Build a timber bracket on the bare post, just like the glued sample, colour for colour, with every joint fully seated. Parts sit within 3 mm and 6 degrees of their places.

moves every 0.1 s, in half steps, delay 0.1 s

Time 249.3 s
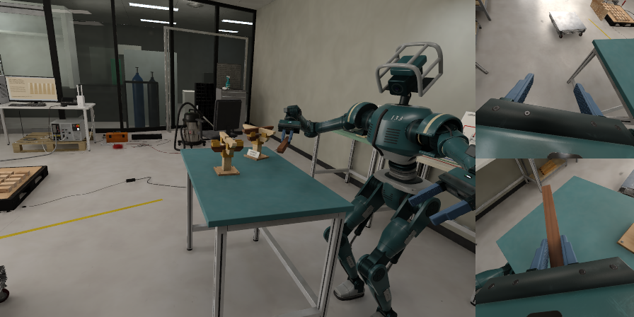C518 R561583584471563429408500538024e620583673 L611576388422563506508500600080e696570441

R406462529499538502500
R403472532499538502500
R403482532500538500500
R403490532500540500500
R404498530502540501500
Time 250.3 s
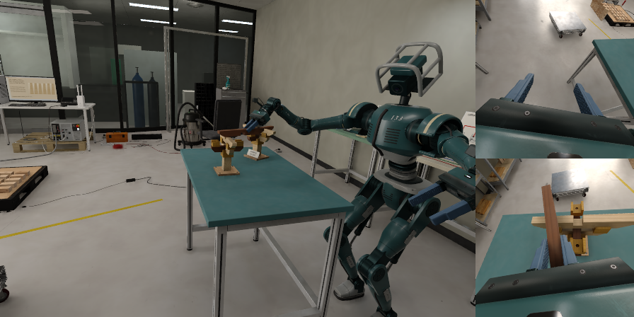C518 R511578601432564464454501589024e606577655 L611576388422563506508500600080e696570441

R431510525500530503500
R447506520502524501500
R469504511502514501500
R485502504
hold
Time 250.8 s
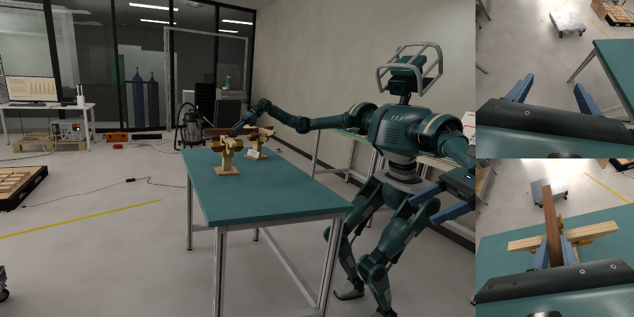C518 R499579606426563477470500596024e602574648 L611576388422563506508500600080e696570441

hold
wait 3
R498506503
R496514505
R496520505
R499522502
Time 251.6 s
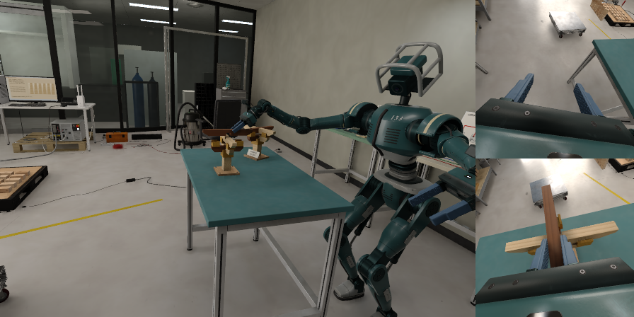C518 R498581606426563477470500595024e602575648 L611576388422563507508500600080e696570441

R500522500
R500518500
R500510500
hold
hold
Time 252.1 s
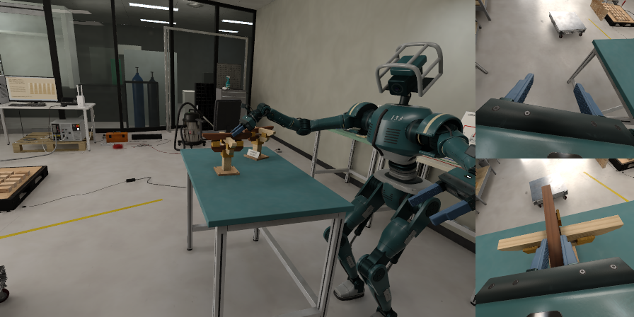C518 R498586606426563477470499595024e603576648 L611576388422563507508500600080e696570441

hold
R500502500499502502500
R499504502
R499508502
R499508502
R500510500
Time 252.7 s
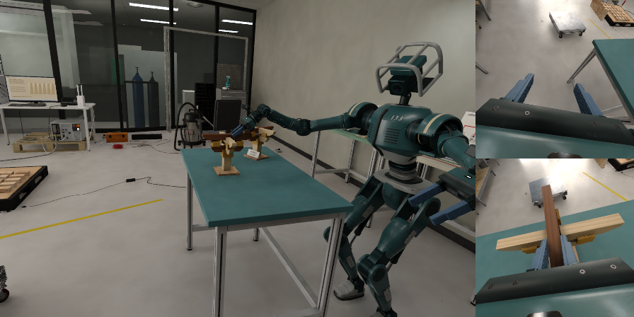C518 R498587607425562477471500596024e603577649 L611576388422563507508500600080e696570441

R500510500
R500510500
R500510500
R500510500
R500508500
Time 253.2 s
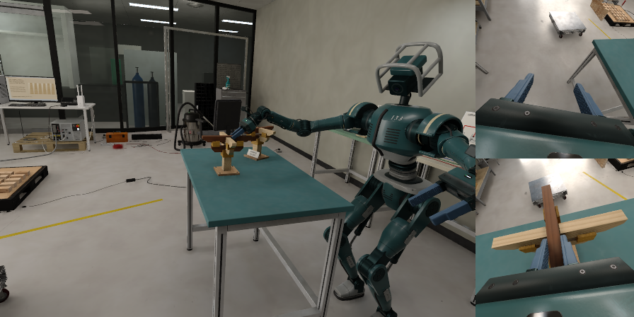C518 R498590607425562477471500596024e604578649 L611576388422563507508500600080e696570441

R500508500
R500508500
hold
R500500500500500500500
hold
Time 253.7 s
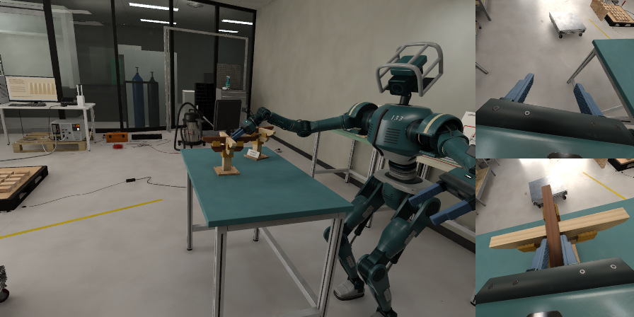C518 R498590607425562477471500596024e604579649 L611576388422563507508500600080e696570441

hold
hold
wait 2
R500502500500500500515
hold
hold
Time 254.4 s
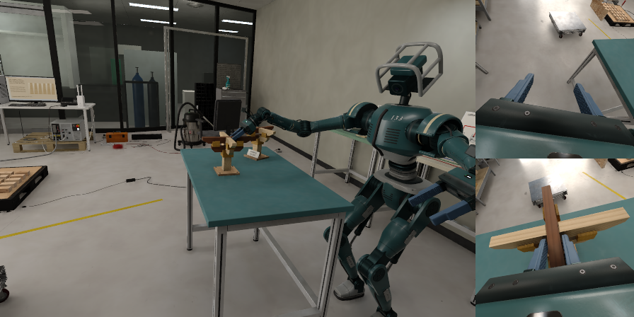C518 R498591607425562478471500596038e604579649 L611576388422563507508500600080e696570441

hold
R500498500
R512488504
R528474509
R548458516
R564448521501500498536
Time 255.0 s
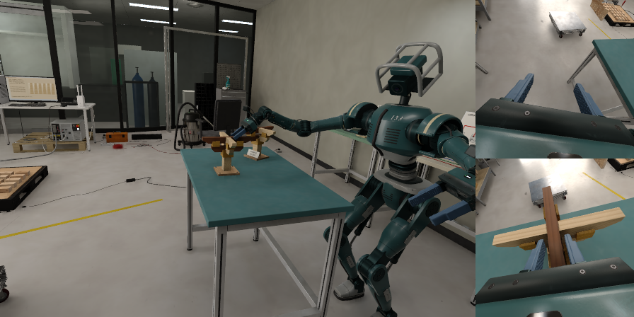C518 R502587608425562478471499596039e606579654 L611576388422563507508500600080e696570441

R576444525
R579448525
R569458522
R555470517
R536482509
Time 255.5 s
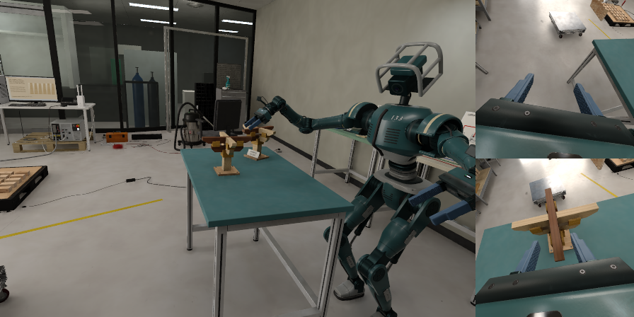C518 R519574613425562478471499596065e612577666 L611576388422563507508500600080e696570441

R516492505
R506496502
hold
hold
hold
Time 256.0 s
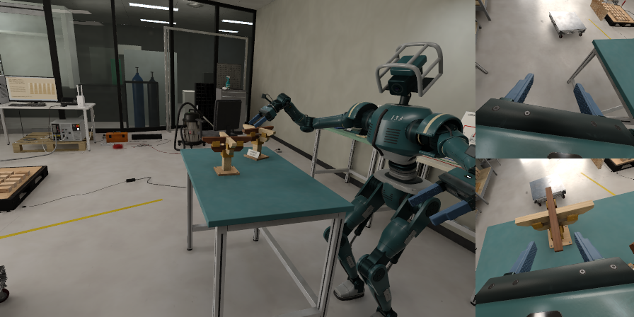C518 R525572615425563478471499596075e614576669 L611576388422563507508500600080e696570441

hold
hold
hold
hold
hold
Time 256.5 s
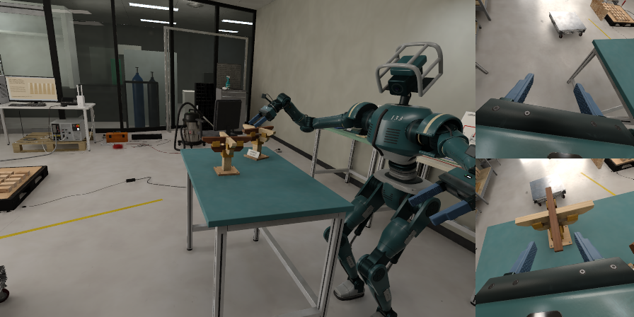C518 R525572615425563478471499596075e614576669 L611576388422563507508500600080e696570441

hold
hold
hold
hold
hold
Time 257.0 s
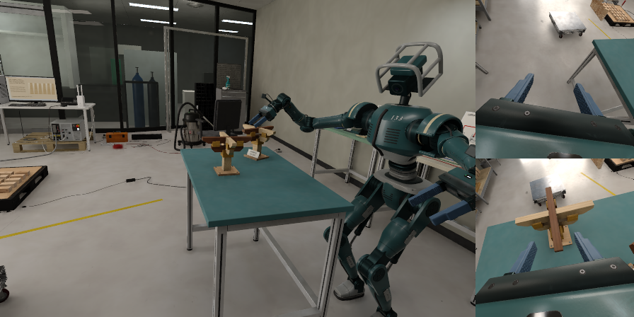C518 R525572615425563478471499596075e614576669 L611576388422563507508500600080e696570441

done
